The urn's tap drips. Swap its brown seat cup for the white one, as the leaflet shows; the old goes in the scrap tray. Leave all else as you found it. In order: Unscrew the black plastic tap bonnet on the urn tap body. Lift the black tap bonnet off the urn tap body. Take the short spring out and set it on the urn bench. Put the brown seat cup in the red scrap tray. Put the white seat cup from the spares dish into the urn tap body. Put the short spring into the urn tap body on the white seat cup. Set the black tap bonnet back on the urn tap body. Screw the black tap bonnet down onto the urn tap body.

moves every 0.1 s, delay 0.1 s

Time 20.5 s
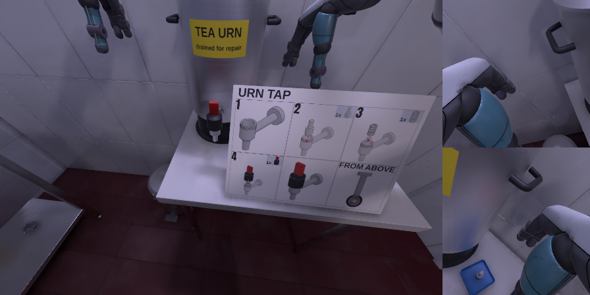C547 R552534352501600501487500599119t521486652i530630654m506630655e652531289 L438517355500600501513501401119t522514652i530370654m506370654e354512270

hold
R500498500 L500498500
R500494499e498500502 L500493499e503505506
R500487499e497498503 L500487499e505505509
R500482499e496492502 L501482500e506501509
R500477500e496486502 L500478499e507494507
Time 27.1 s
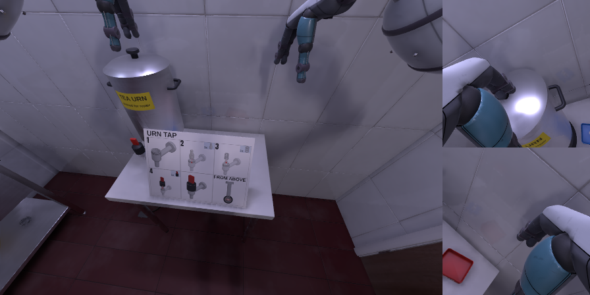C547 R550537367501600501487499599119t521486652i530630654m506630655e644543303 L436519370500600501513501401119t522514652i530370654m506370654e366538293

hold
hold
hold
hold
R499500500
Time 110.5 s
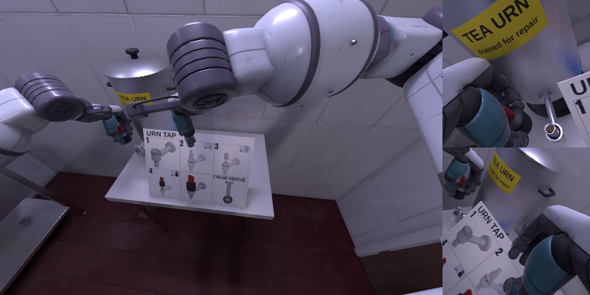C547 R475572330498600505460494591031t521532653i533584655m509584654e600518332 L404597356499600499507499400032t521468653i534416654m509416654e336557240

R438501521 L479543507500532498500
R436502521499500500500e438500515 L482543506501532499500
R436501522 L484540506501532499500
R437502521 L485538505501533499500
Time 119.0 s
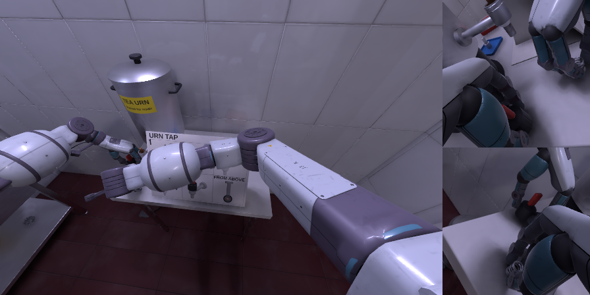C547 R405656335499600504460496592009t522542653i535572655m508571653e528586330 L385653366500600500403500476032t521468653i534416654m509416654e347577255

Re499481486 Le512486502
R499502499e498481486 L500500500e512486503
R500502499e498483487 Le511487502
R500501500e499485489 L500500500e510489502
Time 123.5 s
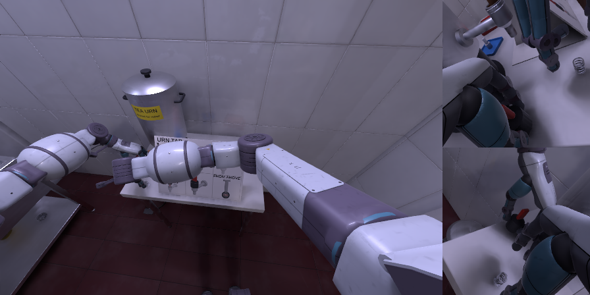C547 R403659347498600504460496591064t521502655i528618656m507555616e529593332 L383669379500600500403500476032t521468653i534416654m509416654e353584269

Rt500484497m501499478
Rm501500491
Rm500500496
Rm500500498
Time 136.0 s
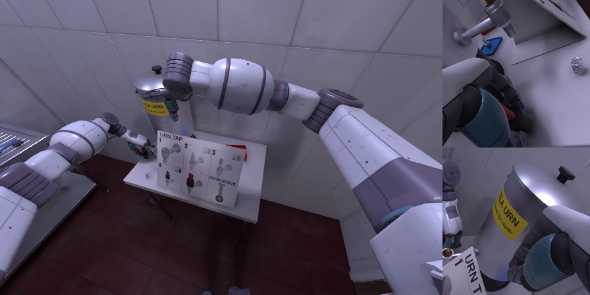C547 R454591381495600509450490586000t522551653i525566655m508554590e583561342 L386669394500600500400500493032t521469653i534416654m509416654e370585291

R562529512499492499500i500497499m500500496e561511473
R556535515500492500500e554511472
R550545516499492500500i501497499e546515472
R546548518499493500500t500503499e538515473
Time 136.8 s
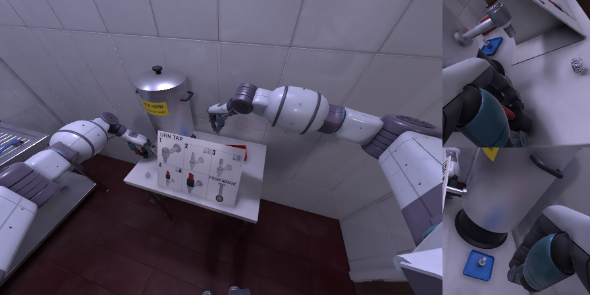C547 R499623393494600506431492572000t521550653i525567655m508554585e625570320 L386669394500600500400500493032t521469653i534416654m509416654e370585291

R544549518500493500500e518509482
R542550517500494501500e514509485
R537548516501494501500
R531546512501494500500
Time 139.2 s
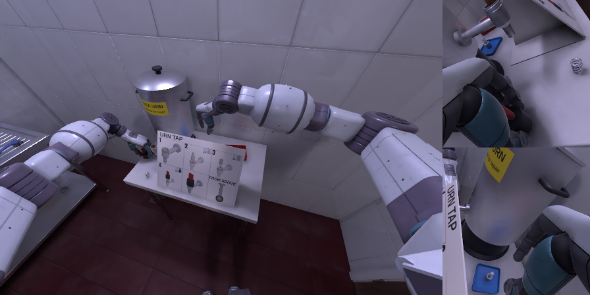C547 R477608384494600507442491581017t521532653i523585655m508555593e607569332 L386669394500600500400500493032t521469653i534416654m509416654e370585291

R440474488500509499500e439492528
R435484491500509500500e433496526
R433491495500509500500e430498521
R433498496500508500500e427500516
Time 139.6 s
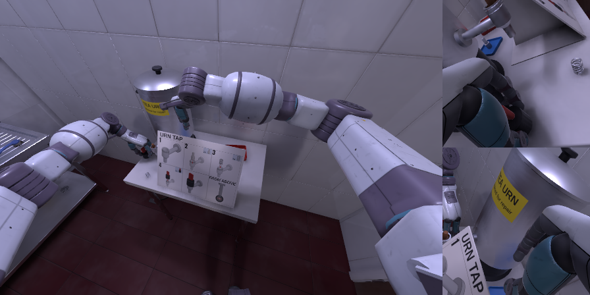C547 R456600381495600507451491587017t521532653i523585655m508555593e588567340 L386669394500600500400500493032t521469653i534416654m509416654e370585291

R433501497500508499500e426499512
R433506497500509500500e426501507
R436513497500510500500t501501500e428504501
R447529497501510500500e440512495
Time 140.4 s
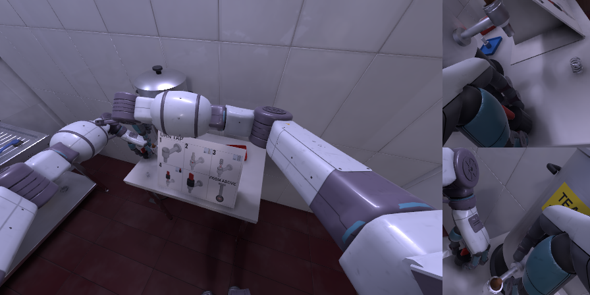C547 R415617379498600508475492596016t522533653i523585655m508555593e538574342 L386669394500600500400500493032t521469653i534416654m509416654e370586291

R502533500e501516494
R501526500e502513495 Lt503480495
R500521500e501510496
R500515500e501508498
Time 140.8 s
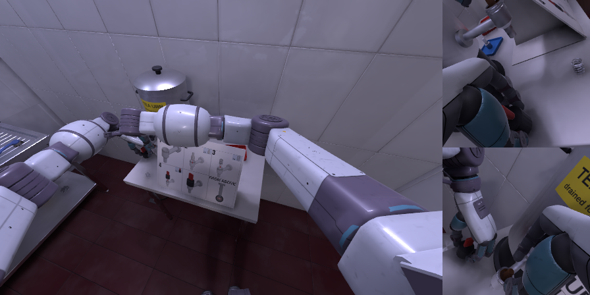C547 R415629379499600509476491597016t522533653i523585655m508555593e537580340 L385669395500600500400500493032t521469653i534416654m509416654e370585291

Re501503500
hold
hold
hold
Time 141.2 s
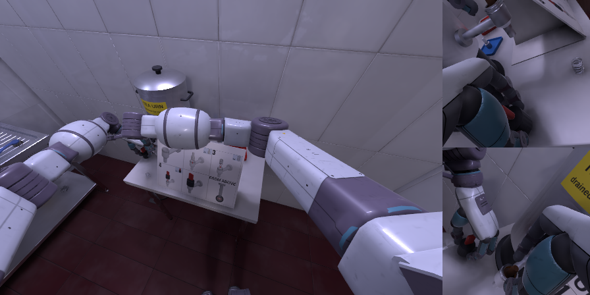C547 R415631379498600509476491597016t522533653i523585655m508555593e537581339 L386669394500600500400500493032t521469653i534416654m509416654e370585291

Rt500502500i500498500
Rt500503500i500497500
R500500500t500503500i500497500
Rt499503500i500497500
Rt499503500i500497500
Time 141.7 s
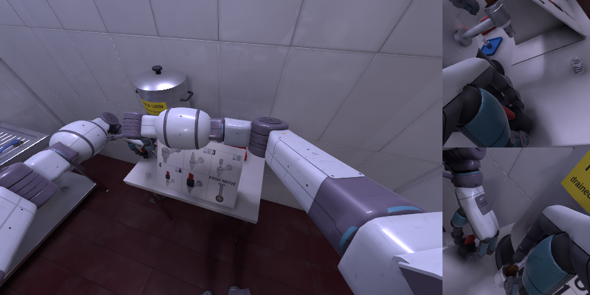C547 R415631379498600509476491597012t522536653i523582655m508555593e537581339 L386669394500600500400500493032t521469653i534416654m509416654e370585291

Ri501496500
Rt500503500
Rt500503500i500496500
hold
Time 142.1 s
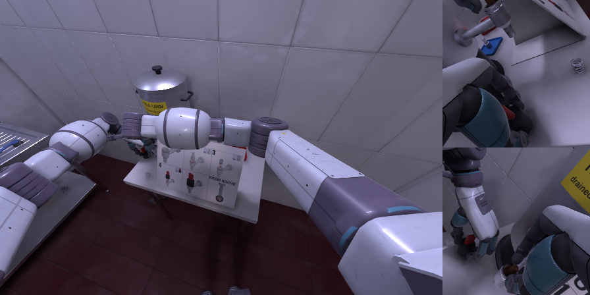C547 R415631379498600509476491597008t521538653i524578655m508555593e537581339 L386669394500600500400500493032t521469653i534416654m509416654e370585291

Rt500503500i500497500
Rt500503500i500496500
Rt500503500
Rt500503500i501496500
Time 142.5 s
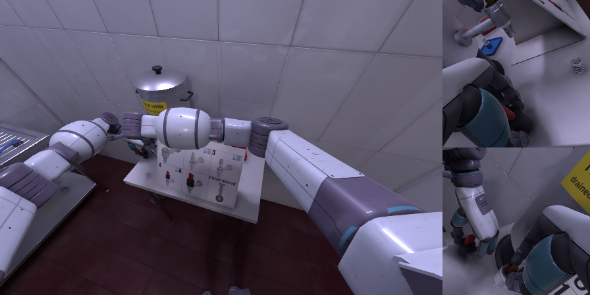C547 R415631379498600509476491597002t521542653i524575655m508555593e537581339 L386669394500600500400500493032t521469653i534416654m509416654e370585291

Rt500504500i501495500
Rt500501499i500498499
Rt501505498i501494497m500500498
Rt501509497i501490496m500499496
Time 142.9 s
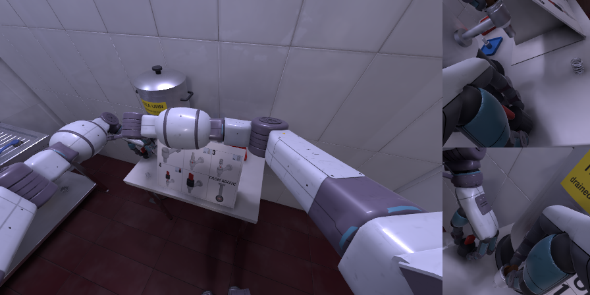C547 R415631379498600509476491597000t521543653i524572656m508555593e537581339 L386669394500600500400500493032t521469653i534416654m509416654e370585291

hold
Rm500500496
Rm500500496
Rm500500496
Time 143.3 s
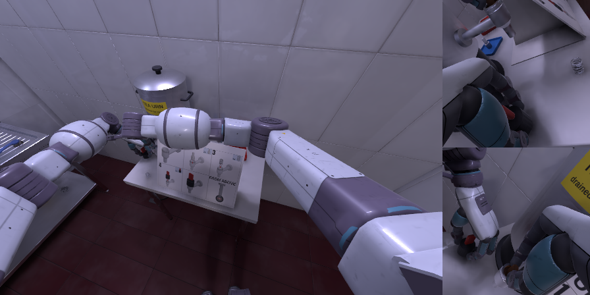C547 R415631379498600509476491597000t521543653i524571654m508554588e537581339 L386669394500600500400500493032t521469653i534416654m509416654e370585291

Rm500500496
hold
R500499500t501509497m500500496
R500490500
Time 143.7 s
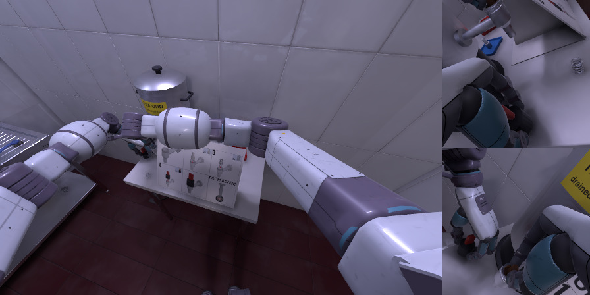C547 R415631379498600509476491597000t521543653i524571654m509554583e537581339 L386669394500600500400500493032t521469653i534416654m509416654e370585291

R500480500t501507498i501493498m500501497
R500473500t501504499i501496499m500501498
R500471500500499500500t501503499i501497499m500501500e501484505
R500461500500497500500m500500502e503479507
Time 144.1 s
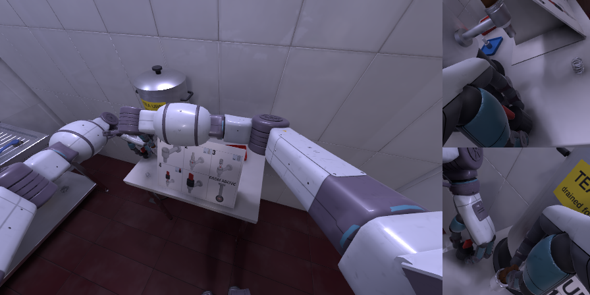C547 R415625379498600509476491597000t521544652i524571655m509555580e537579340 L386669394500600500400500493032t521469653i534416654m509416654e370585291

R501449501500494500500i500497499e506473509
R508442501500492500500i500496499e513471510
R518442501500491500500i500497499m500500501e523471509
R536452502500491500500i500496499e541478508
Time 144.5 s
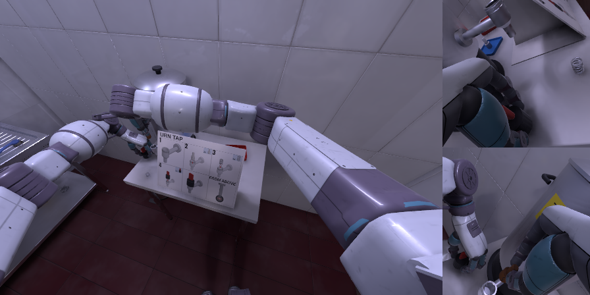C547 R416606379498600509469491595000t522543652i524572655m509555581e540569343 L386669394500600500400500493032t521469653i534416654m509416654e370585291

R552466502499491501500t501505499i501495499e557487504
R564485502499491500500t501506499i501494498m500500499e569498500
R568494503500492500500t500507499i501493498m500500498e573502494
R569501502500492500500t500508498i501492497m500500497e574503489
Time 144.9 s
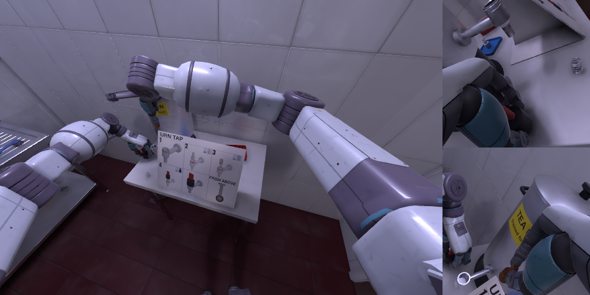C547 R437591379496600509456491589000t522543653i524571655m509555581e567563345 L386669394500600500400500493032t521469653i534416654m509416654e370585291

R568503503499492500500t501509497i501491497e574503484
R567509504499492500500e571504480
R566517507499492500500t501509497e568507476
R562528511499492500500e562511473
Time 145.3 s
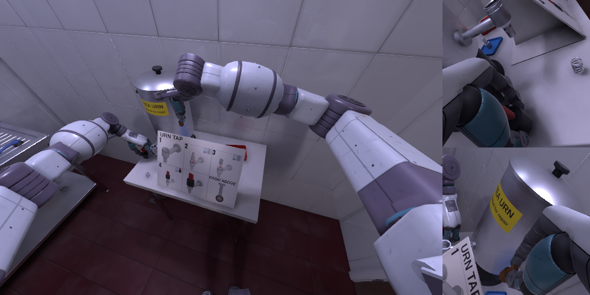C547 R464593381495600508447490584000t522544652i524571654m509555579e596565338 L386669394500600500400500493032t521469653i534416654m509416654e370585291

R556536514500492500500e555512471
R550543516500492500500t501508498i501492498
R546547517500492500500t501509497i501491497
R544550518500493500500
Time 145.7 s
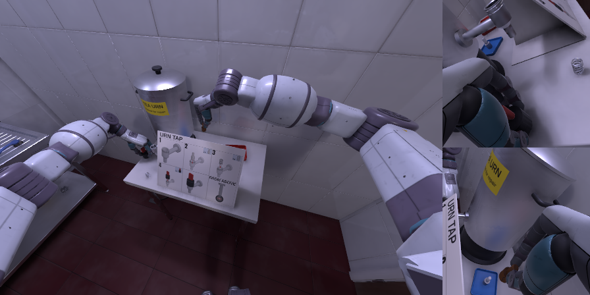C547 R483606385494600508438491578000t522544652i524571655m509555579e612569329 L386669394500600500400500493032t521469653i534416654m509416654e370585291

R543549517500493500500t501509498m500501500
R544549517500493500500e526507478
R544549517500492500500e523504480
R544549517500493500500e519505482
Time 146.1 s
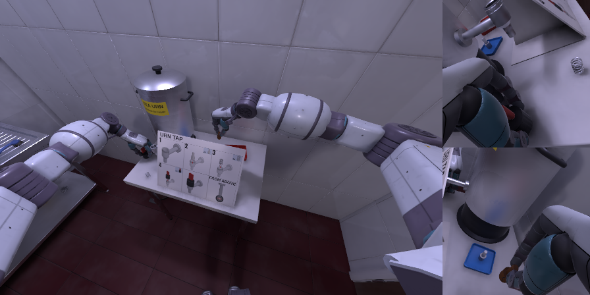C547 R503628393494600506429491570000t521544653i524571654m509556579e627574317 L386669394500600500400500493032t521469653i534416654m509416654e370585291

R542549517500494500500e515507484
R537548515500494500500
R531546512500494500500
R519538508500495500500
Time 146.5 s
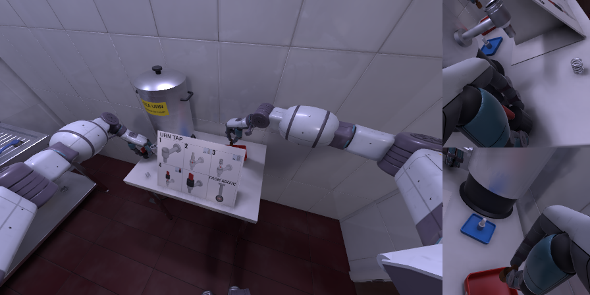C547 R518645399494600505424492564000t521544653i524571654m509556579e631576313 L386669394500600500400500493032t521469653i534416654m509416654e370585291

R510528504501496500500
R502514501 Lt501480495
Rt501506498i501494498
Rt501503499i501497499
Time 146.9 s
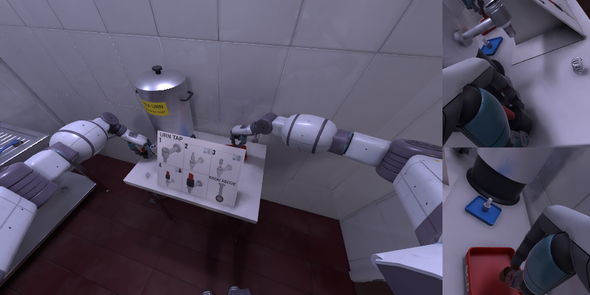C547 R523657401493600505420491559000t521544653i524571654m509556579e631580311 L386669394500600500400500493032t521469653i534416654m509416654e370585291

Rm500499502
Rm500499503
R500501500i500496499
R500503500
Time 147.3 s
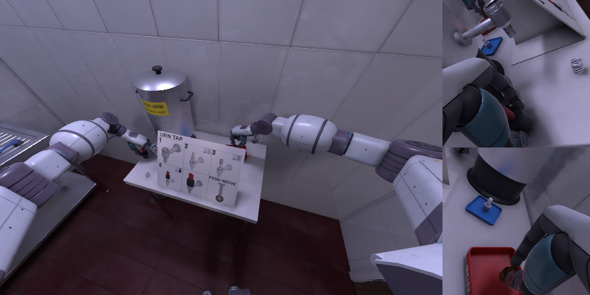C547 R523657401493600506420491559000t522543653i525572655m509555581e631580311 L386669394500600500400500493032t520469653i534416654m509416654e370585291

R500504500
R500505500
R500504500
R500505500
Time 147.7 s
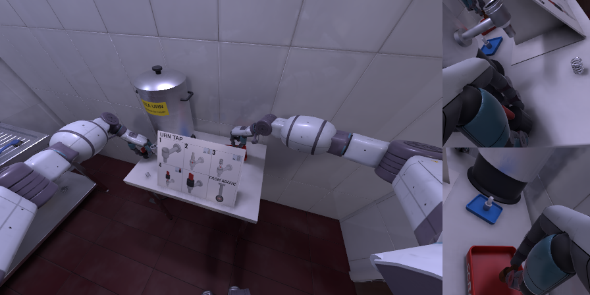C547 R523658401493600506420491559000t522543653i524572655m509555582e630581311 L386669394500600500400500493032t520469653i534416654m509416654e370585291

R500505500
R500505500
R500505500
R500505500
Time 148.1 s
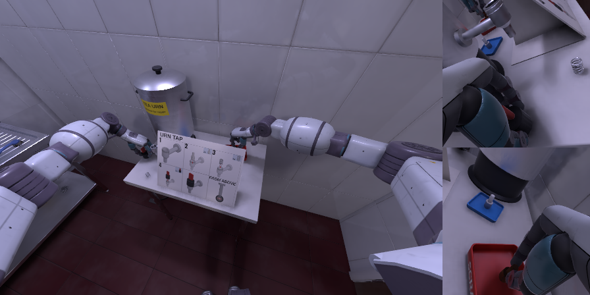C547 R523660401493600505420491559000t522543653i524572655m509555582e630582311 L386669394500600500400500493032t520469653i534416654m509416654e370585291

R500505500
R500504500
R500504500
R500505500
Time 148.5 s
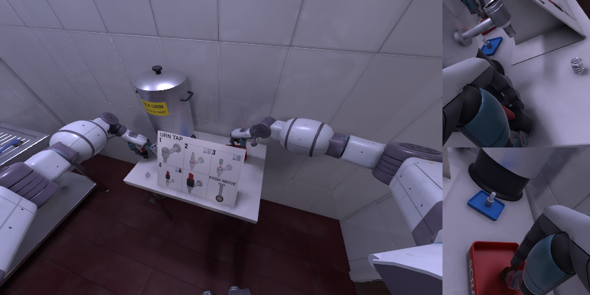C547 R523662401493600505420491559000t522543653i524572655m509555582e630583311 L386669394500600500400500493032t520469653i534416654m509416654e370585291

R500505500
R500505500e499499502
R500504500
R500504500
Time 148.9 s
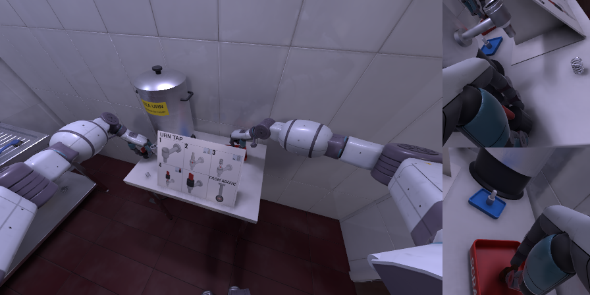C547 R523664401493600506420491559000t522543653i524572655m509555582e629583311 L386669394500600500400500493032t520469653i534416654m509416654e370585291

R500503500
R500502500
R500502500
R500502500
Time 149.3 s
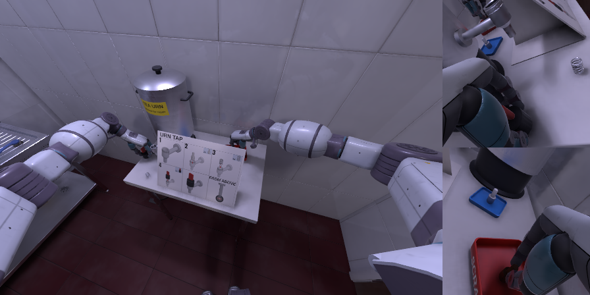C547 R523665401493600506420491559000t522543653i524572655m509555582e629583311 L386669394500600500400500493032t520469653i534416654m509416654e370585291

R500503500
R500500500t500504499m500500501
hold
hold
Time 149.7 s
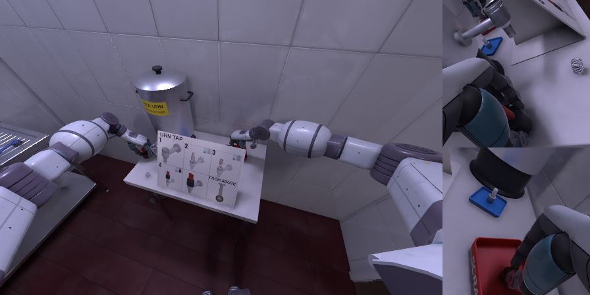C547 R523666401493600506420491559000t522544653i524572655m509555582e629583312 L386669394500600500400500493032t520469653i534416654m509416654e370585291

hold
Rm500500499 Lt503480495
hold
Rt500503499i500497499
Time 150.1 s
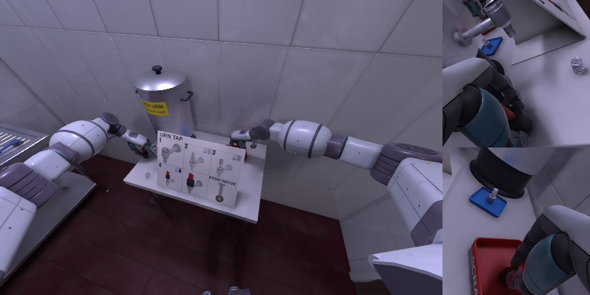C547 R523666401493600506420491559000t522544653i524572655m509555582e629583311 L386669394500600500400500493032t521469653i534416654m509416654e370585291

Rt500501500i500499500m500500501
Rt500499500i500501500
hold
Rt500499500i500501500
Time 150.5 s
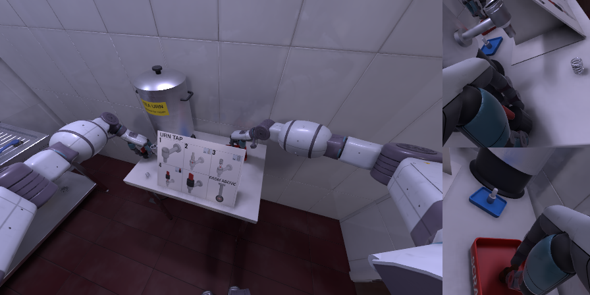C547 R523666401493600506420491559002t521542653i524573655m509555583e629583311 L386669394500600500400500493032t521469653i534416654m509416654e370585291

Rt500499500i500501500
Rt500496500i499504500
Rt500492500i499508500m500500503
Rt500492500i499509500m500501504
Rm500502504
Rm500500503
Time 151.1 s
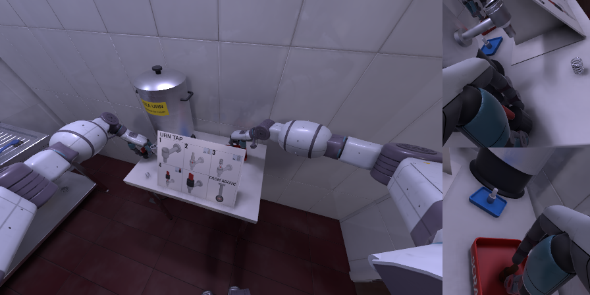C547 R523666401493600506420491559012t521535653i523580655m509555585e629583311 L386669394500600500400500493032t521469653i534416654m509416654e370585291

Rm500500503
hold
Rm500500502
R500496500m500500502
R500488500
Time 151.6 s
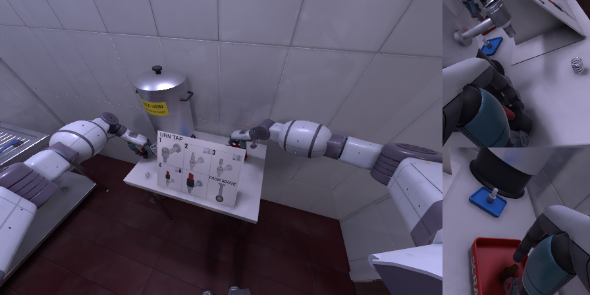C547 R523666401493600506420491559016t521533653i523583655m509556590e629583311 L386669394500600500400500493032t521469653i534416654m509416654e370585291

R498479500500497500500m500499502
R488474501500491500500
R474475503500484500500
R454481505499481500500m500499501
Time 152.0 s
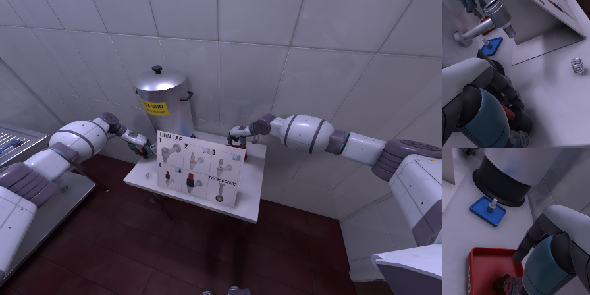C547 R518656402493600505414491550015t521533653i523583655m509555592e627580315 L386669394500600500400500493032t521469653i534416654m509416654e370585291

R439487507499481500500e455504532
R431490507499480500500e445506535
R432491507500479500500e441506532
R435493505500480501500e439507528
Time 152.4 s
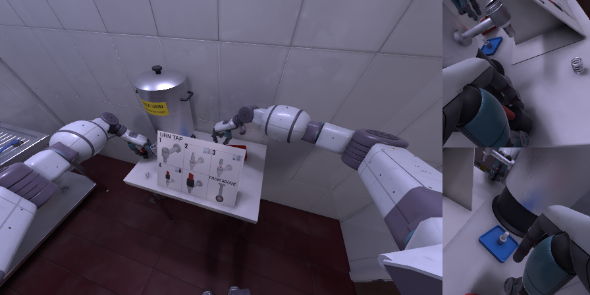C547 R493652404492600502403492524015t521533653i523583655m509554593e606582327 L386669394500600500400500493032t521469653i534416654m509416654e370585291

R443494504500482501500e443505523
R457496503500486500500
R472498503500491500500
R486499502
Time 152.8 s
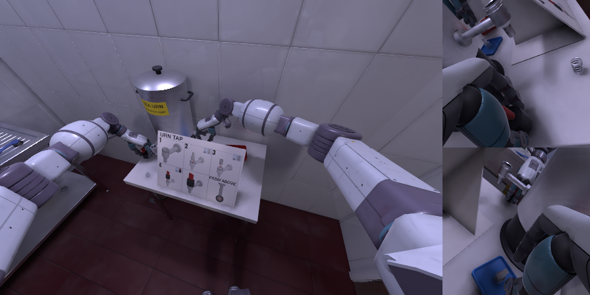C547 R475650405491600499400491504015t521533653i523583655m509554593e590584334 L386669394500600500400500493032t521469653i534416654m509416654e370585291

R496499501501499500500
hold
hold
R497511501
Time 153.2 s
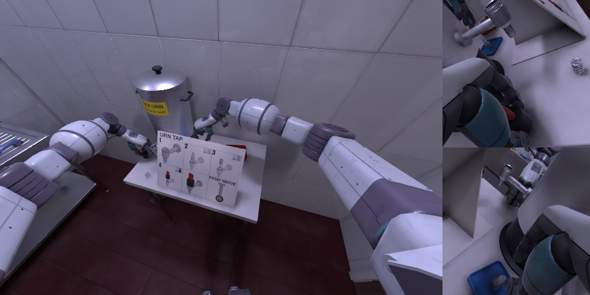C547 R473649406491600500400491502015t521533653i523583655m509554593e585584335 L386669394500600500400500493032t521469653i534416654m509416654e370585291

R493523502
R492531502
R495528503e488511499
R498524502
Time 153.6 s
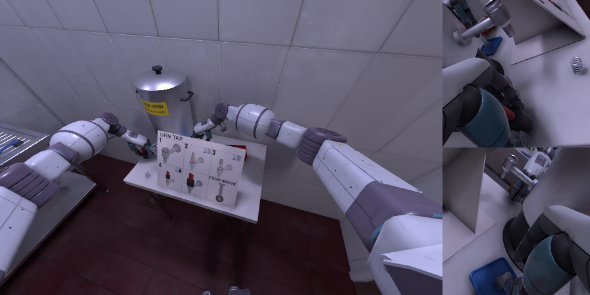C547 R471659407491600500400491502015t521533653i523583655m509554593e581589334 L386669394500600500400500493032t521469653i534416654m509416654e370585291

R500521500
R499513499
hold
R500500500
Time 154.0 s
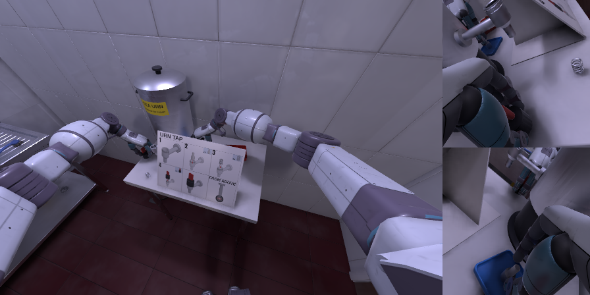C547 R470665407491600500400491502015t521533653i523583655m509554593e579592333 L386669394500600500400500493032t521469653i534416654m509416654e370585291

hold
hold
hold
Ri500498500
Rt500504500i500495500
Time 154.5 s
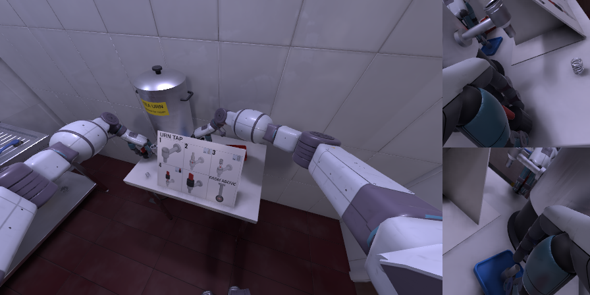C547 R470665407491600500400491502015t521533653i523583655m509554593e579592333 L386669394500600500400500493032t521469653i534416654m509416654e370585291

Ri500495500
Ri501494500
Rt500503500i501494500
Rt500503500i501494500
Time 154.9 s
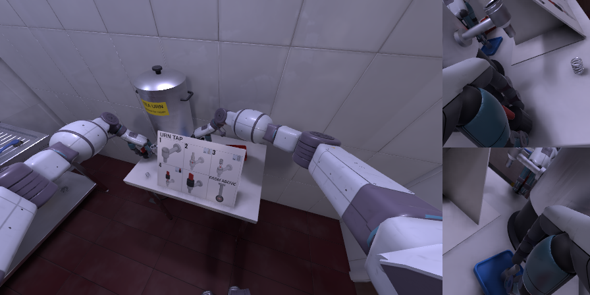C547 R471665407491600500400491502008t521537653i524577655m509554593e579592333 L386669394500600500400500493032t521469653i534416654m509416654e370585291

Rt500503500i501494500
Rt500503500i501494500
Rt500503501i501494500
Rt500501500i500497500
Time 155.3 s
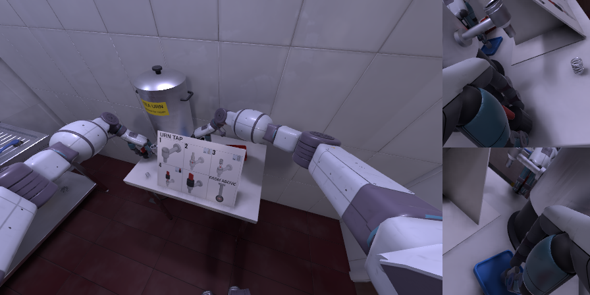C547 R470665407491600500400491502001t521540653i525570656m509554593e579592333 L386669394500600500400500493032t521469653i534416654m509416654e370585291

Rt500503499i500496498m500500499
Rt501507498i501492497m500500496
R500499500t501510497i502490496
R500489500500501500500m500500496
